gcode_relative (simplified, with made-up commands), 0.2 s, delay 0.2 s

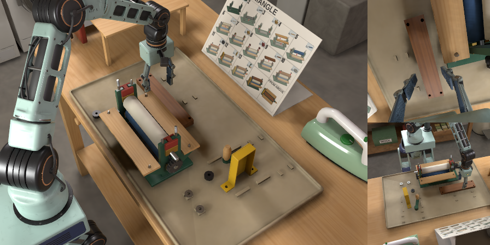R 534 253 76, 0 1 -100, -100 0 0, 76. Base. Camera -9 -695 1112, 37 55 -75, 83 -56 0

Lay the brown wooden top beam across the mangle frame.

G91 G1 X0.1 Y0.1 Z-0.4
